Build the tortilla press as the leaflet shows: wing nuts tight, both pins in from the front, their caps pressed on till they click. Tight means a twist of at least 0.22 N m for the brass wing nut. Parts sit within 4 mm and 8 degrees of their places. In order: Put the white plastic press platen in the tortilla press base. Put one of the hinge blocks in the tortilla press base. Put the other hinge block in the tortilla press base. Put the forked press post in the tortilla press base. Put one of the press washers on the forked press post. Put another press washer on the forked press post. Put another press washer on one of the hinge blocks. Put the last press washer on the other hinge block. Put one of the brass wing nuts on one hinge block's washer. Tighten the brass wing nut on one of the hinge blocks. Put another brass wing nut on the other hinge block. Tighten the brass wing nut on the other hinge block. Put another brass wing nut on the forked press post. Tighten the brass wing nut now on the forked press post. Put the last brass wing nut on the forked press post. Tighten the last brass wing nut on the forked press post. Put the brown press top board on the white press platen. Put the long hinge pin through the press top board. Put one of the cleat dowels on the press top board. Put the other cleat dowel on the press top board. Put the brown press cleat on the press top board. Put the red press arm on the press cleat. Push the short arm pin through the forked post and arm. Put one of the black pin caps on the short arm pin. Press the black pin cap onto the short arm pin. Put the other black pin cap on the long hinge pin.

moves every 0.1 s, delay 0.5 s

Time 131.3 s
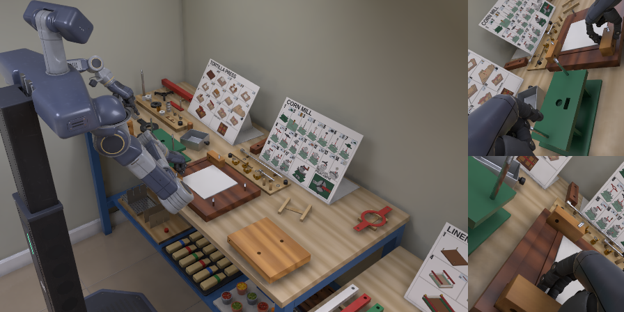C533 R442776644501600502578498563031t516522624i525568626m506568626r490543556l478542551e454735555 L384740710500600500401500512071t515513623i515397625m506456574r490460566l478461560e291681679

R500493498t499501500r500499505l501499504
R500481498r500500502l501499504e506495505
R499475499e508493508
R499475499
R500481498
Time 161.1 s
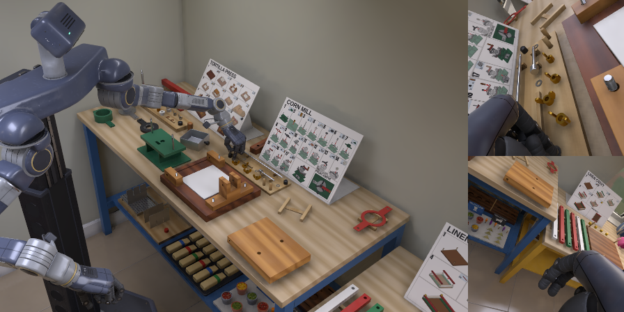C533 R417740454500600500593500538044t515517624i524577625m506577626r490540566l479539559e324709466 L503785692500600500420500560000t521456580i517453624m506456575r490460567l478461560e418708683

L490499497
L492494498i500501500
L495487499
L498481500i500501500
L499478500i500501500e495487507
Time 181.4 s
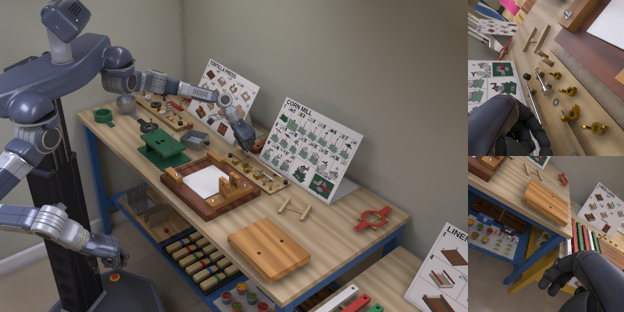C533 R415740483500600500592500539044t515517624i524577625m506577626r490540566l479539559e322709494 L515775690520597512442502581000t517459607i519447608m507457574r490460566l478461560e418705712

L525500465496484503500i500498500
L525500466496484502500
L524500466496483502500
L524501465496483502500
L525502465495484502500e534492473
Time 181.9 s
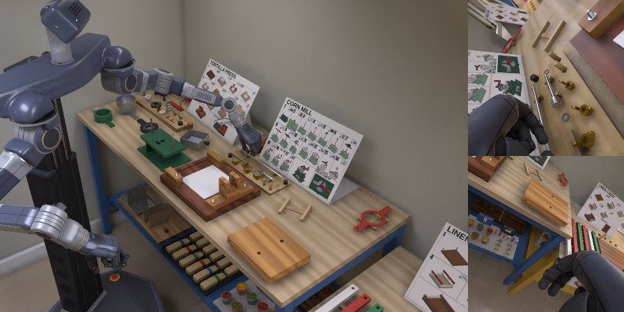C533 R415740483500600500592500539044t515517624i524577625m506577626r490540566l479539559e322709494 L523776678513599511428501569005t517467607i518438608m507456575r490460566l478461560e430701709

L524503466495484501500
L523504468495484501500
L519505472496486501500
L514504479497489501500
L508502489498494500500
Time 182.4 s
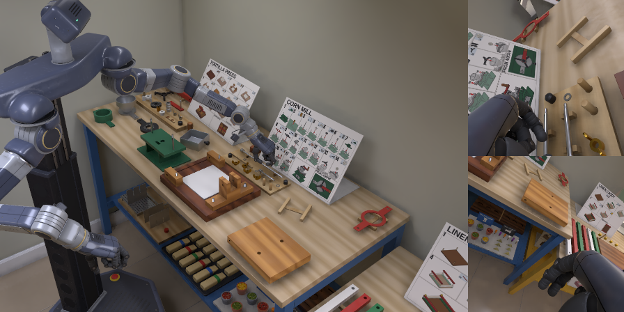C533 R415740483500600500592500539044t515517624i524577625m506577626r490540566l479539559e322709494 L537777659505600506410502544007t517469607i518437608m507456575r490460566l478461560e448696698

L502500497
hold
L499499501
hold
L499508500
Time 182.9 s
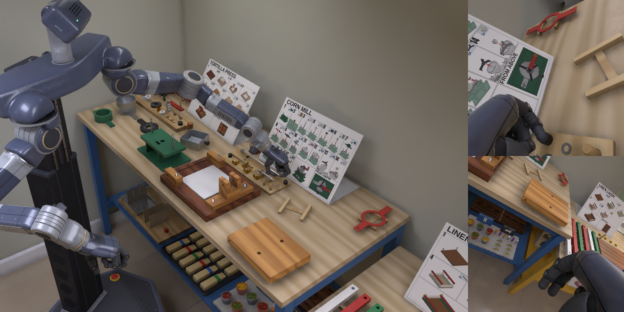C533 R415740483500600500592500539044t515517624i524577625m506577626r490540566l479539559e321709494 L548779644501600500402502521007t517469607i518437608m507456575r490460566l478461560e458697684

L499519501500499499500
L499524501e502512488
L499521501
L499514501
hold
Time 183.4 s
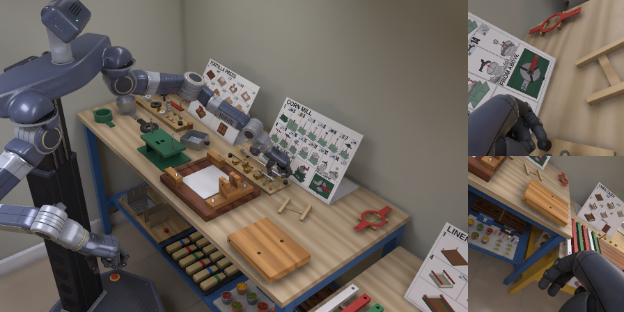C533 R414740483500600500592500539044t515517624i524577625m506577626r490540566l479539559e322709494 L548779644502600499402502521007t517469607i518437608m507456575r490460566l478461560e458698684

hold
Lt501500499m499500500
hold
hold
hold
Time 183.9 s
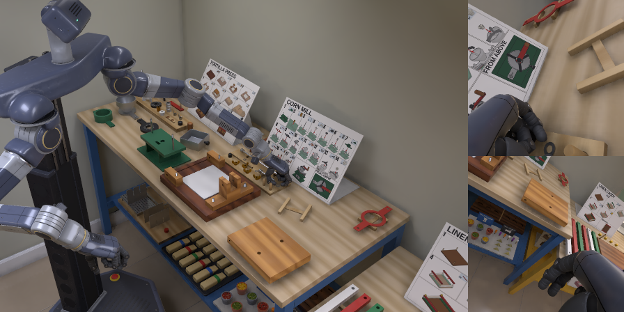C533 R414740483500600500592500539044t515517624i524577625m506577626r490540566l479539559e322709494 L548789644503600499402503520007t517469607i518437608m507457574r490460566l478461560e459703680

L498501500
hold
Lm500499500
hold
hold
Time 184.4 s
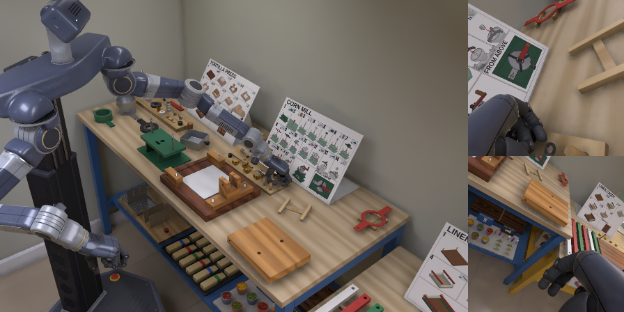C533 R414740483500600500592500539044t515517624i524577625m506577626r490540566l479539559e322709494 L549789644504600499402504520006t518469606i518437608m506457574r490460566l478461560e459703680

Lm500500501
hold
L498502500
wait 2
Lm500500501
hold
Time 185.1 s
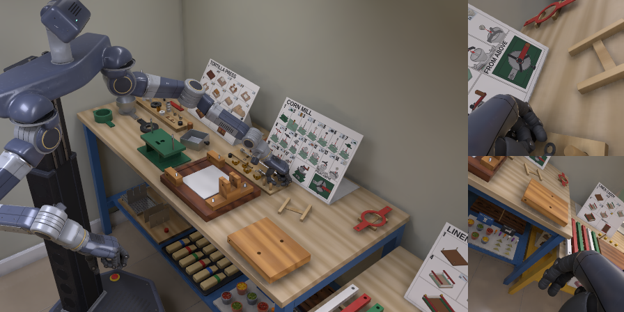C533 R414740483500600500592500539044t515517624i524577625m506577626r490540566l479539559e322709494 L549789644504600499402504520007t518469606i518437608m506456574r490460566l478461560e459703680

hold
hold
L498503500
Lm500499501
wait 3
Lt499496501i500505500
hold
Li500505500m500500501
Lt500499500
Lt500500499i500503498m500500499r500500499l501500499
Lt501499498i501504497m500500497r500500497l501500497
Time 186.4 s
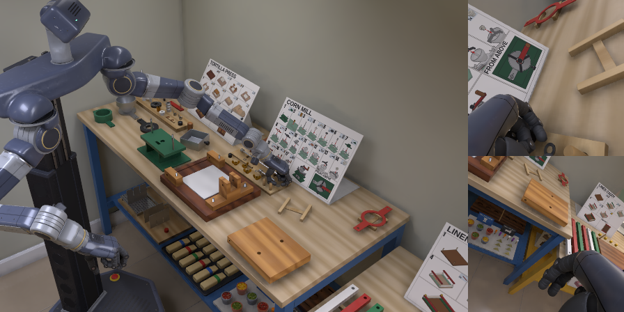C533 R414740483500600500592500539044t515517624i524577625m506577626r490540566l479539559e322709494 L549789644504600499402504520007t518469606i518438608m506457574r490460566l478461560e459703680

Lm500500497
Lt500497499i500503499m500500497r500500497l501500497
Lt500498500i500502500m500500497r500500497l500500497
L499499501500500500500i500502500m500500497r500500497
Lt500498500i500502500m500500497r500500497l500500498
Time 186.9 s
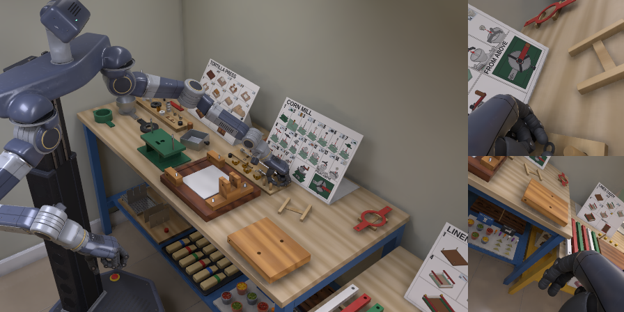C533 R414740483500600500592500539044t515517624i524577625m506577626r490540566l479539559e322709494 L549789644504600499402504520002t517466606i518442608m506457573r490460566l479461560e459703679

Li500502500m500500497r500499497l500499498
Lt500498500i500502500m500500497
Lt500498500i500502500m500500497
Ll500499499
L499493500t500499500i500499500r499499500
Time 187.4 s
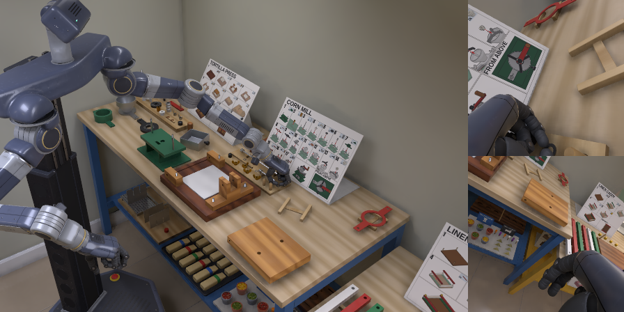C533 R415740483500600500592500539044t515517624i524577625m506577626r490540566l479539559e322709494 L549789644504600499402504520000t518463605i519446606m507456569r490460561l479461555e459703680

L499483500t499503501i499495501m500501503r500500503l500500502
L499476501t500507502i499491501m500500507l500501504
L498477500t500508502i499491501r500502504l500501503
L499484500t500505501m500500505r500502504
L499492500l500500502
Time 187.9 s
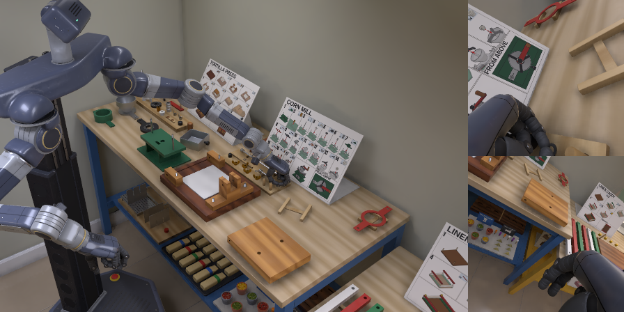C533 R415740483500600500592500539044t515517624i524577625m506577626r490540566l479539559e321709494 L549789644504600499402504520000t518461605i519448606m507456565r490459558l479460553e459703680

Lt500501499m500500502r500500502
Lr500499501
Lr500499501l500500501
L494500507501500500500r500499501
L485499516504500499500l501500501e494492514
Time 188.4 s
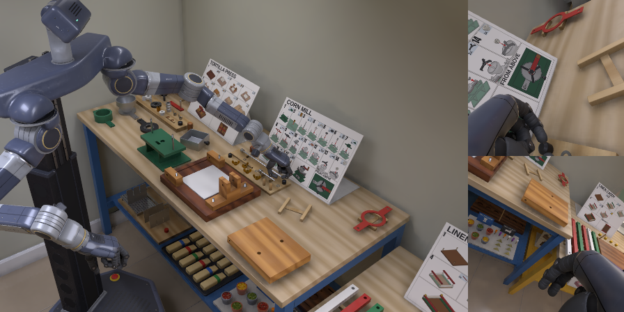C533 R414740483500600500592500539044t515517624i524577625m506577626r490540566l479539559e321709494 L549779644504600499402504520006t518468607i518438608m507457572r490461563l478460556e458697684

L477499526507500499500r500500501e489489522
L470499534508499499500e482491528
L467499537509499499500l500501501
L467499537509500499500
L472500532508500500500
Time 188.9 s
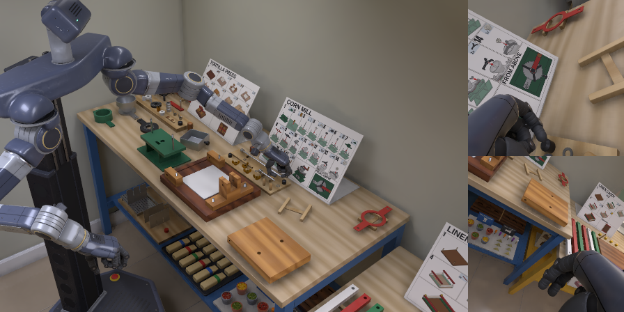C533 R415740483500600500592500539044t515517624i524577625m506577626r490540566l479539559e322709494 L546779647504600502402504520007t518469606i518437608m507456574r490460565l478460558e457696688

L478500524506499500500
L486500515504500500500e491497508
L494500506502500500500
hold
hold
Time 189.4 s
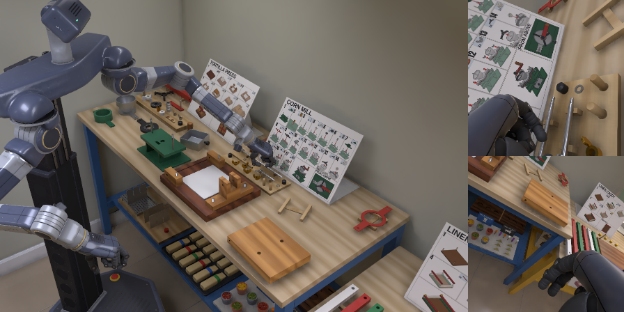C533 R414739483500600500592500539044t515517624i524577625m506577626r490540566l479539559e322709494 L530779666506598518402503519007t518469606i518437608m507456574r490460566l479461560e444693703

L499501500
L499511501
L499521500
L500524500
L500520500
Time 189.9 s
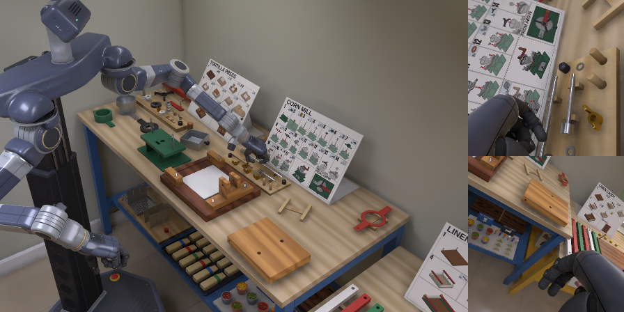C533 R415740483500600500592500539044t515517624i524577625m506577626r490540566l479539559e322709494 L527779670506597522402502519007t518469606i518437608m507456574r490460566l479461560e441692705

L499511500
hold
hold
hold
hold
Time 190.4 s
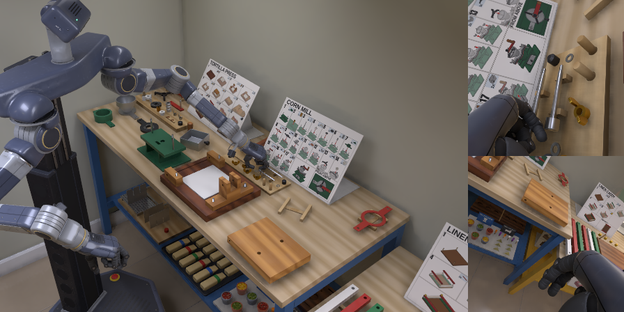C533 R415740483500600500592500539044t515517624i524577625m506577626r490540566l479539559e322709494 L527789670506597522402502519007t518469606i518437608m507456574r490460566l479461560e441699702

hold
Li499500501
hold
Li499499501
hold
hold
Lt500495500i501505500
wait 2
Lt500499500
L499500501t500500499i500502499r500500499l500500499
Lt500499498i500503498m500500497r500500497l501500497
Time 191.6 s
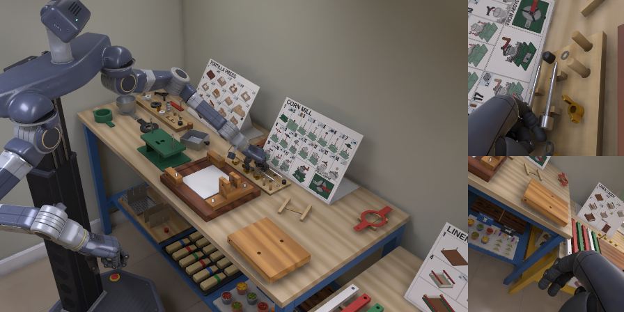C533 R414740483500600500592500539044t515517624i524577625m506577626r490540566l479539559e322709494 L527789670507597521402502519007t518469606i518437608m507456574r490460566l479461560e441700702

hold
Lt500497499i500504499m500500497r500500497
Lm500500497r500500497l500500498
Lm500500497l500500498
Lm500500497r500500497l500500498
L499498501m500500497r500500497l500499498
L499496501
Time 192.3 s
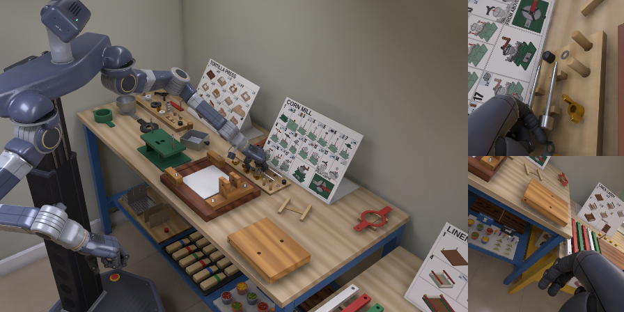C533 R415740483500600500592500539044t515517624i524577625m506577626r490540566l479539559e322709494 L527789670506597522402502519003t518466606i518441607m507456571r490460563l479461557e441700702

L499491500t501495498i501504498m500500497r500499498l500499498
L499484499500501500500
L498474497500503500500
L496461495500507500500t500496498m500499500r499498499l500499499
L493452491500510501500e499457513
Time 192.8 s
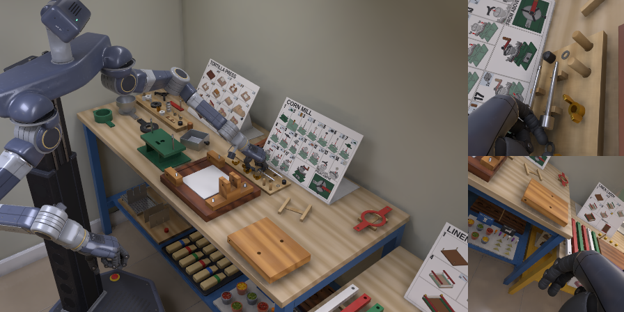C533 R415740483500600500592500539044t515517624i524577625m506577626r490540566l479539559e322709494 L527788671506597522402502519003t518467606i518442608m507456566r491460559l479460554e441700702

L490448488500512501500e500452510
L488449483500512500500e498454507
Re501499499 L486452479500512500500e497456504
L482456474500513501500
L479459470500513501500
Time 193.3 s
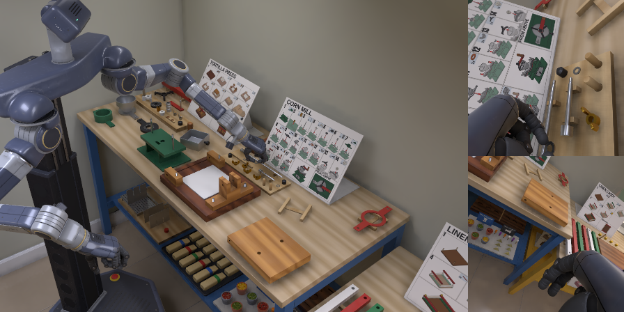C533 R415740483500600500592500539044t515517624i524577625m506577626r490540566l479539559e322709494 L526772668508597521404502528003t518466606i519442608m507456565r490458557l478459552e440687707

L477464466500512501500
L475471462499512501500e500477496
L472479459499512501500e504482493
L471486457500512500500e507490493
L470494456500512500500e512499491
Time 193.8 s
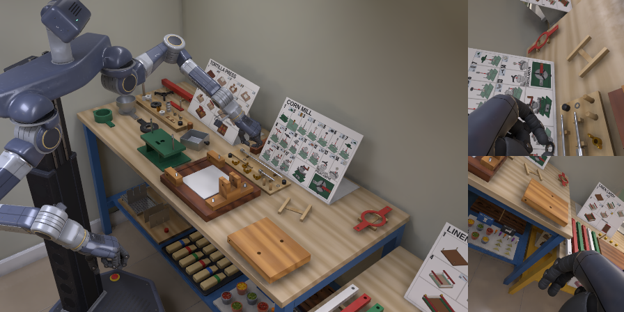C533 R415740483500600500592500539044t515517624i524577625m506577626r490540566l479539559e322708494 L518747656513597519413501550003t518466606i519442608m507455565r490458557l478459552e438664710

L470503456500513501500e516506490
L471512458500513501500e520515487
L473521460500512500500e522523487
L475528463500512500500
L477535468500512500500
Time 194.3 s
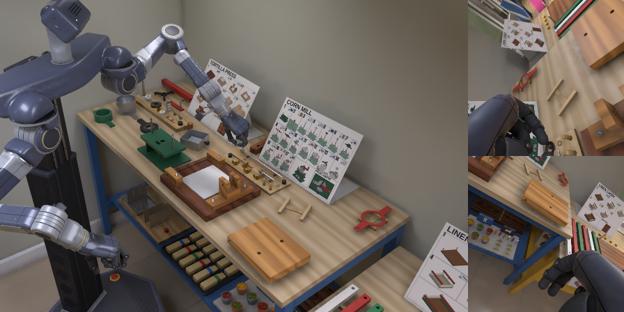C533 R415740483500600500592500539044t515517624i524577625m506577626r490540566l479539559e322708494 L503736633516597516427501568003t518466606i519442608m507455565r490458557l478459552e440657707

L481541474500512500500
L485546479499512500500
L488543485499511500500e508530487
L492535491500509500500e506519490
L495522496500506500500e503513493
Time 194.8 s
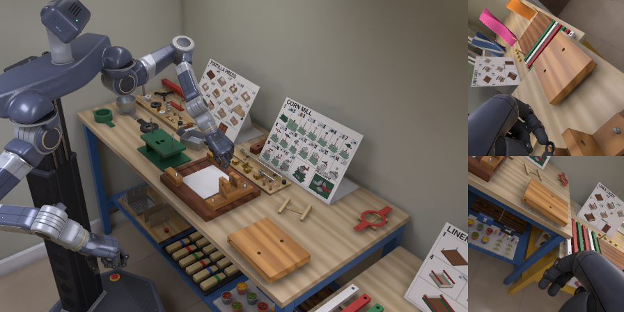C533 R415740483500600500592500539044t515517624i524577625m506577626r490540566l479539559e322709494 L489749611519597513445500583003t518466606i519442608m507455565r490458557l478459552e451671699

L497509499e500507498
hold
hold
hold
hold
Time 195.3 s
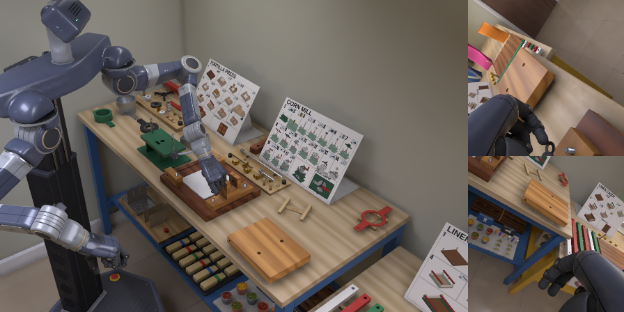C533 R415740483500600500592500539044t515517624i524577625m506577626r490540566l479539559e322709494 L484770604520597509461500592003t518466606i519442608m507455565r490458557l478459552e455685694

hold
L501499501
hold
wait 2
L500504501
L500508501
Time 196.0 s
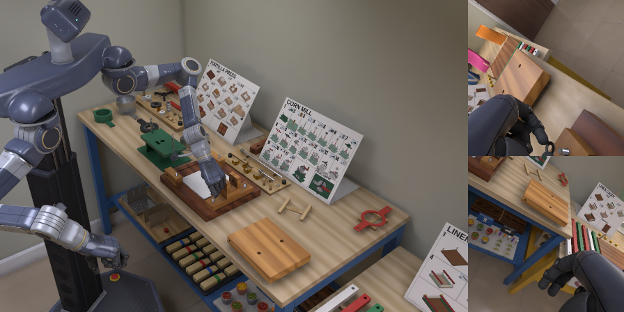C533 R415740483500600500592500539044t515517624i524577625m506577626r490540566l479539559e322708494 L484770604520598509461500592003t518466606i519442608m507455565r490458557l478459552e455686694

L499509500
L499508500
L499506501
L499504501
L500503501
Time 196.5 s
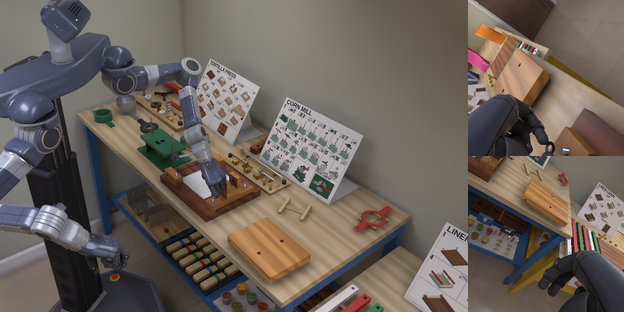C533 R414740483500600500592500539044t515517624i524577625m506577626r490540566l479539559e322708494 L485772604520597509461500592003t518466606i519442608m507455565r490458557l478459552e455687694

L500503500
L500502500
L500502501
L500502501
L499504501
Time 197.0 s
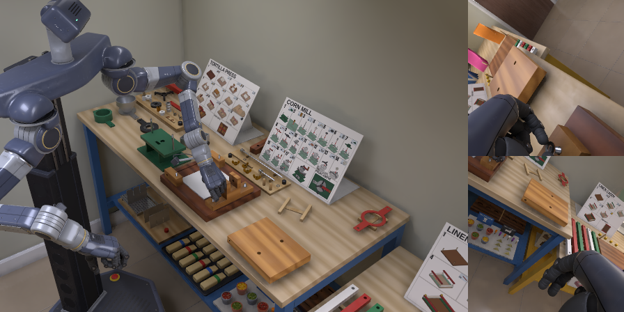C533 R414740483500600500592500539044t515517624i524577625m506577626r490540566l479539559e322708494 L485775604520597509461500592003t518466606i519442608m507455565r490458557l478459552e454690693

L499506501
L499506501
L499503500
L499501500
hold
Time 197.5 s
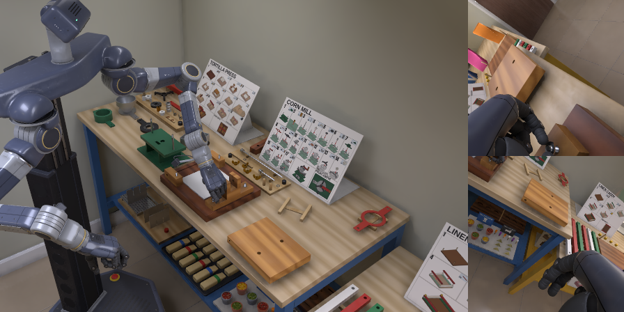C533 R414740483500600500592500539044t515517624i524577625m506577626r490540566l479539559e322708494 L485777604520597509461500592003t518467606i519442608m507455565r490458557l478459552e454691693

hold
hold
hold
Lt500498499i500502499
Lt500499500i500501500
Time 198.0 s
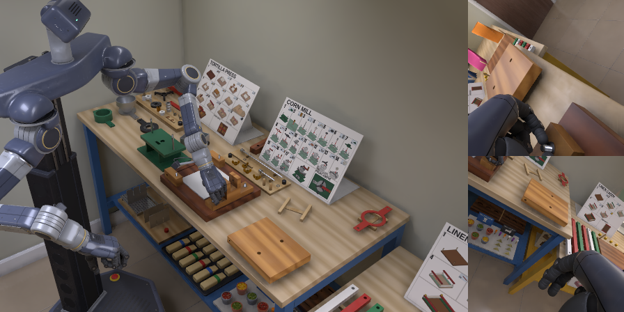C533 R414740483500600500592500539044t515517624i524577625m506577626r490540566l479539559e322708494 L485778604521597509461500592003t518467606i519442608m507455565r490458557l478459552e454693693

Lt500502500i500498500
Lt500503500i500497500
Lt500505500i500495500
Lt500503500
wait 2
L499495501
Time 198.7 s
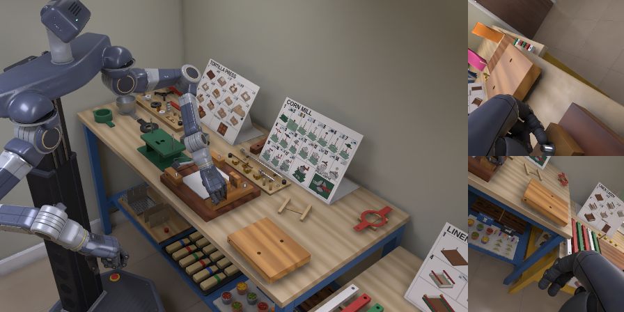C533 R415740483500600500592500539044t515517624i524577625m506577626r490540566l479539559e322708494 L485778604520597509461500592004t518467607i518441608m507455565r490458557l478459552e454693693

L499487501
L500483501i499499500m500501504r500501502l500501502
L500483501t500499500m500500506r500501504l500500503
L499487500m499500506l500501503
Lm499500505
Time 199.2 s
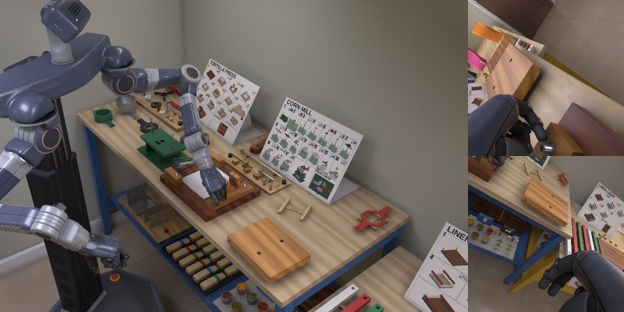C533 R415740483500600500592500539044t515517624i524577625m506577626r490540566l479539559e322708494 L485778604520598509461500592010t518471606i518437608m507455565r490458557l478459552e454693693

Lm500501504r500500502l501502504
Lm500500502r500500502
Lm500500502r500500502l501501504
Lm500500501r500500502
L500497501500499500500r500501503
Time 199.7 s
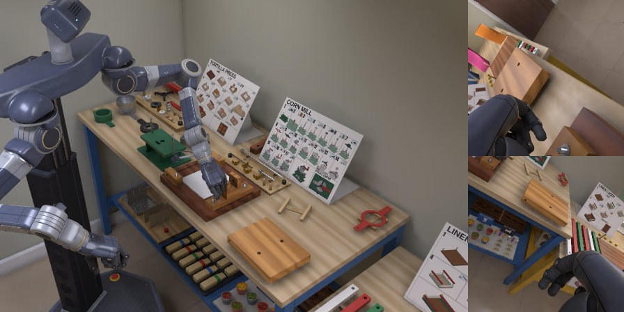C533 R414740483500600500592500539044t515517624i524577625m506577626r490540566l479539559e322708494 L485771604521597509461500592009t518470607i518436608m506456571r490459561l478459555e455687694

L502486503500496499500t500497499i501503499m500500499r500501501l500499499
L506472505501493498500t499500500i500501500m500499500r500501502l500499500e501485502
L511460508501489498500t500498499i501502499m500500499r500500499l500500499e501476504
L515455511501487498500t500500501i500500501m500500501r500500501l500500501e500472504
L521456514501486498500e500470503
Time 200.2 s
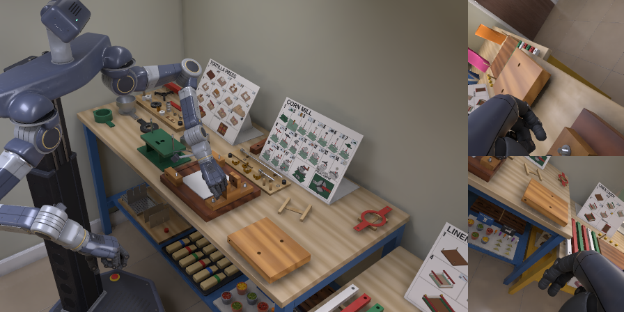C533 R415740483500600500592500539044t515517624i524577625m506577626r490540566l479539559e322708494 L485771604520598509461500592009t518470606i518436608m506457574r490459564l479461559e455687694

L527459518501485498500
L532465521502486498500
L536472524502486498500t500500499i500500499
L540481526502486498500
L542488528502486498500e501492498
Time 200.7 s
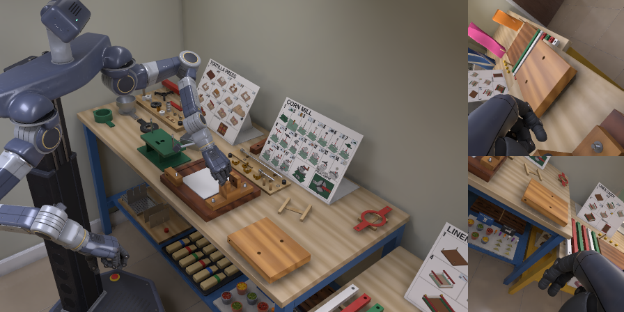C533 R414740483500600500592500539044t515517624i524577625m506577626r490540566l479539559e322709494 L491753608522597514445500584007t518468606i518437608m506457574r490460565l478461559e454675696

L543497528502486498500e505497494
L543505528502486497500e508504491
L541515527502486497500e509513491
L539522526502486498500e511517488
L535529523502486498500
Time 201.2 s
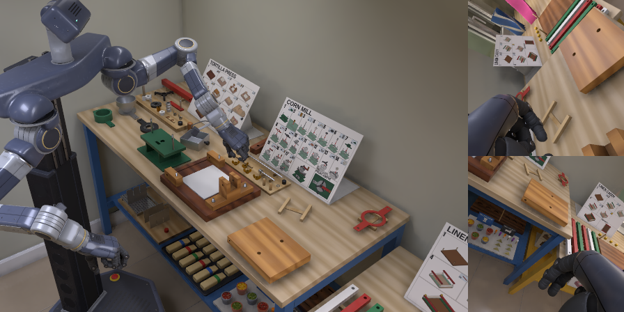C533 R414740483500600500592500539044t515517624i524577625m506577626r490540566l479539559e322709494 L510738620520595523425500566007t518468606i518437608m506457574r490460566l478461560e453665697

L531535521502486498500
L526541518502486498500
L522545515503486498500e514530473
L517548511503486498500e513530469
L513547508503486498500e510532468
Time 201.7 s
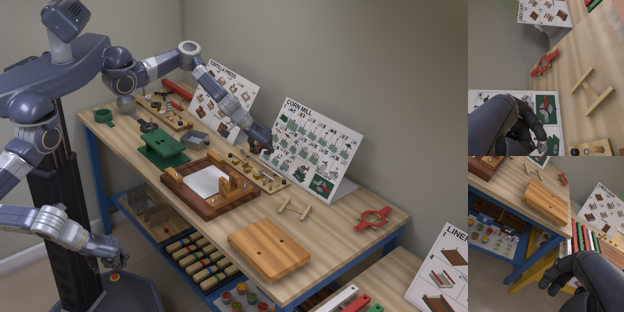C533 R415740483500600500592500539044t515517624i524577625m506577626r490540566l479539559e321709494 L533744635515594531410501543007t518469606i518437607m506456574r490460566l478461560e459672691

L508540505502489499500e507529471
L505529503501492499500e504521477
L502516502501496499500
hold
hold
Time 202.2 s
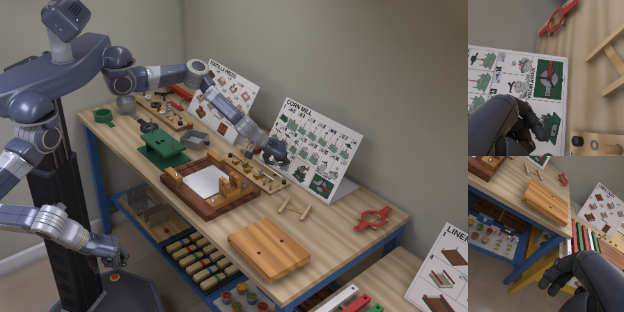C533 R415740483500600500592500539044t515517624i524577625m506577626r490540566l479539559e321709494 L546768643508592538402501517007t518469606i518437607m506456574r490460566l478461560e465688677

hold
hold
hold
L498500500
hold
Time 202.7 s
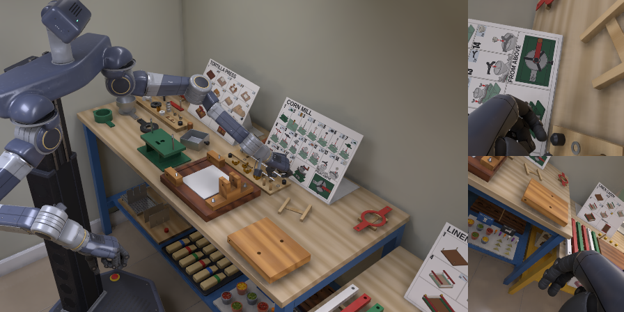C533 R415740483500600500592500539044t515517624i524577625m506577626r490540566l479539559e321709494 L548778645505591541400502507007t518469606i518437607m506456574r490460566l478461560e466694671

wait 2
L499511500
L500522500
L500525501
L500520501
L499511500
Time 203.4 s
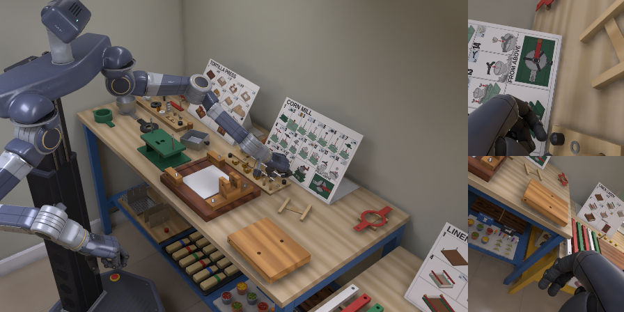C533 R415740483500600500592500539044t515517624i524577625m506577626r490540566l479539559e321709494 L548778645505591541400502507007t518469606i518437607m506456574r490460566l478461560e466694671

hold
hold
Li499500501
Lt500501501
hold
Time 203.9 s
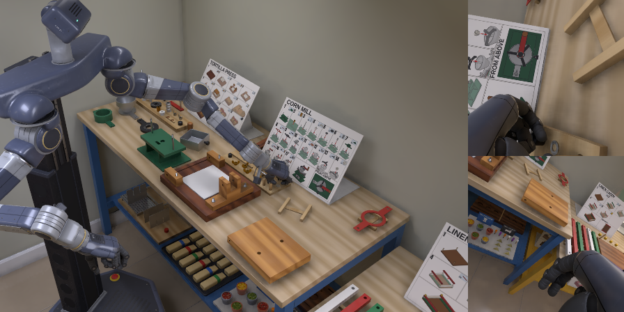C533 R415740483500600500592500539044t515517624i524577625m506577626r490540566l479539559e321709494 L548789645505591541400502507007t518468606i518437607m506456574r490460566l478461560e465701666

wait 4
Lt500495500i500505500
hold
Li501505500
Li500505500
L498500502t500501499i500502499m500500499r500500499l501500499
Lt501499498i501504498m500500497r500500497l501500497
Lt501498498i501503498
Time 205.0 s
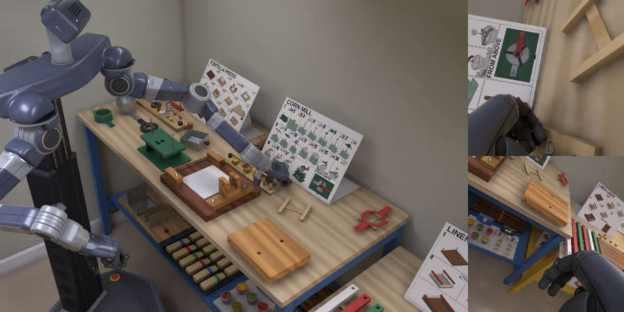C533 R414740483500600500592500539044t515517624i524577625m506577626r490540566l479539559e321709494 L548789644505591541400502508004t517467606i518439608m506457574r490460566l478461560e465701666

Lt501496498i501503499m500500497r500500497
Lm500500497r500500497l500500498
Lm500500497l500500498
Lm500500497r500500497l500499498
L500498501m500500497r500499497l501499498
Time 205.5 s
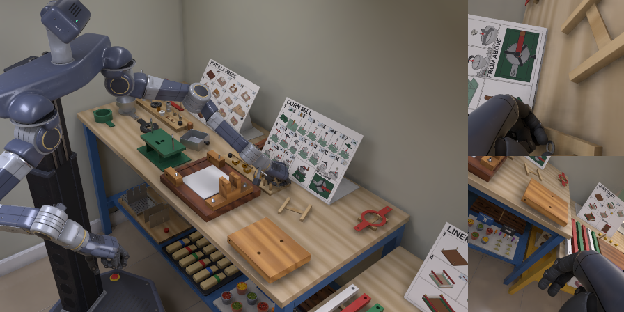C533 R415740483500600500592500539044t515517624i524577625m506577626r490540566l479539559e321709494 L548789645505591541400502508002t517467606i518442607m506456573r490460564l479461558e465701666

L499496501
L499491501t500497499m500500497l500499498
L499484501t500498500i500503499m500499499r500498499l500500499
L494475503500498500500m500500501r500499500l500500501
L484466508499494500500i500502499r500499501e499480522
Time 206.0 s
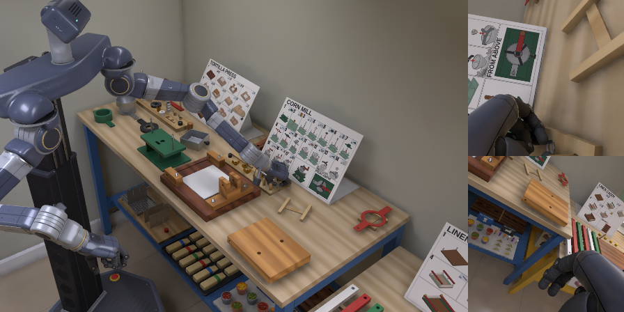C533 R414740483500600500592500539044t515517624i524577625m506577626r490540566l479539559e321709494 L548788645505591541400502508002t518466606i519442608m506456568r490460560l479460555e465701666

L474462513499491500500m500500502e495474530
L464467518500490501500
L457474521500490502500t501497498i501503498
L454480523500490501500t501496498e484487531
L453486524500490501500i501504498m500500499l500500499e483489528
